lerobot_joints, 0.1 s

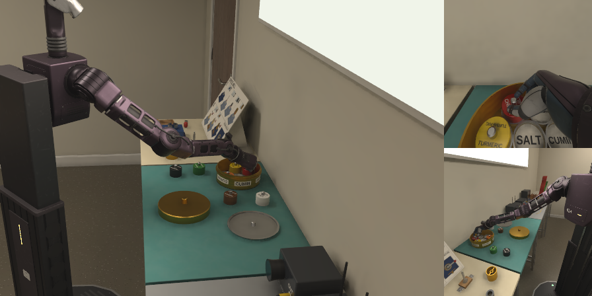R joints 34 36 -20 47 29 -27 70, 635 -423 52, 55 34 -76, 52 -86 0, 11, tips 13 22 105, 13 55 105, 6 37 58, -9 34 51, -18 33 47. Torso joints 820. Base. Camera -813 -1425 883, 72 57 -40, 64 -77 5
{"j1.pos": 34.0, "j2.pos": 35.8, "j3.pos": -20.2, "j4.pos": 47.3, "j5.pos": 29.3, "j6.pos": -27.0, "j7.pos": 69.7, "grip.pos": 13, "thumb_x.pos": 13.5, "thumb_y.pos": 22.4, "thumb_z.pos": 104.8, "index_x.pos": 12.5, "index_y.pos": 54.8, "index_z.pos": 105.4, "middle_x.pos": 5.7, "middle_y.pos": 36.7, "middle_z.pos": 58.0, "ring_x.pos": -8.7, "ring_y.pos": 34.4, "ring_z.pos": 51.4, "little_x.pos": -18.2, "little_y.pos": 33.2, "little_z.pos": 46.7, "t1.pos": 819.8, "forward.pos": 0.0, "left.pos": 0.0, "turn_left.pos": 0.0}

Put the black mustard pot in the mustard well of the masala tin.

{"j1.pos": 34.0, "j2.pos": 35.8, "j3.pos": -20.2, "j4.pos": 47.3, "j5.pos": 29.3, "j6.pos": -27.0, "j7.pos": 69.7, "grip.pos": 16, "thumb_x.pos": 13.0, "thumb_y.pos": 21.1, "thumb_z.pos": 104.7, "index_x.pos": 12.0, "index_y.pos": 58.0, "index_z.pos": 105.0, "middle_x.pos": 5.7, "middle_y.pos": 36.7, "middle_z.pos": 59.9, "ring_x.pos": -8.8, "ring_y.pos": 33.6, "ring_z.pos": 53.4, "little_x.pos": -18.1, "little_y.pos": 33.2, "little_z.pos": 48.4, "t1.pos": 819.8, "forward.pos": -0.1, "left.pos": 0.1, "turn_left.pos": 0.0}
